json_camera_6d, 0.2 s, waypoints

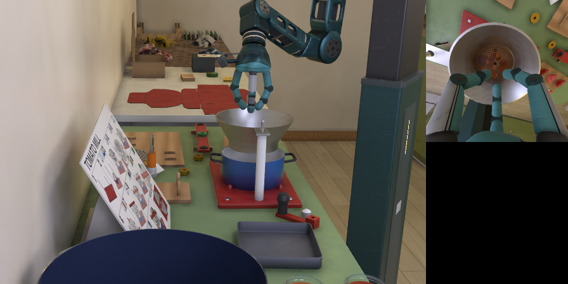R 99 -96 1583, -3 95 30, 5 -30 95, 26, tips 0 -21 152, 18 11 152, -18 11 152. Base. Camera 1356, 2 -96 -30
{"arm": {"position": [0.099, -0.096, 1.583], "rotation": [-0.998, -0.043, 0.036, 0.047, -0.298, 0.953], "gripper": 0.026, "thumb": [0.000, -0.021, 0.152], "index": [0.018, 0.011, 0.152], "middle": [-0.018, 0.011, 0.152]}, "base": [0.000, 0.000, 0.000]}

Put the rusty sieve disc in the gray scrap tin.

{"arm": {"position": [0.109, -0.086, 1.586], "rotation": [-0.999, -0.027, 0.020, 0.027, -0.291, 0.956], "gripper": 0.026, "thumb": [0.000, -0.021, 0.152], "index": [0.018, 0.011, 0.152], "middle": [-0.018, 0.011, 0.152]}, "base": [0.000, 0.000, 0.000]}
